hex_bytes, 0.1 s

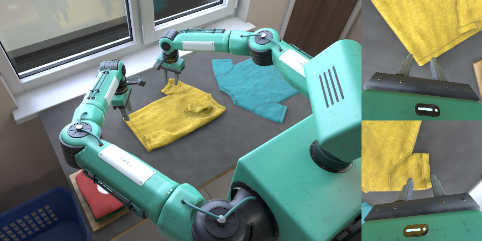R -30 885 969, 0 100 0, -92 0 40, 42. L -199 885 773, 15 98 -8, -10 -7 -99, 44. Base. Camera 921, 1 77 64, 100 -2 0

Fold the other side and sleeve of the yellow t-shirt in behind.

8008008008008008009F58087F37F87DB8268D49A1800800800
